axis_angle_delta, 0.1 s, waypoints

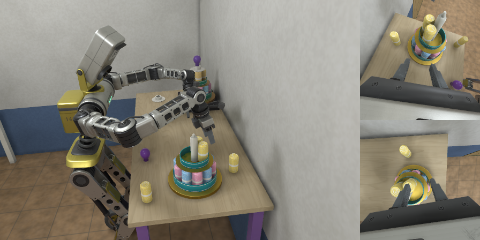R 566 -297 1073, 26 7 -96, 25 -97 0, 51. L 526 -49 1053, 9 -64 -76, -99 -14 0, 51. Base. Camera 421 -1276 1707, 2 87 -48, 100 -5 -5

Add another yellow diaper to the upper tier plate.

right position: -0.1 -0.1 0.0; rotation: 0.06 0.99 0.15 0.8
left position: 0.0 0.0 0.0; rotation: -0.50 0.86 -0.03 0.5
base: 0.0 0.0 3.3
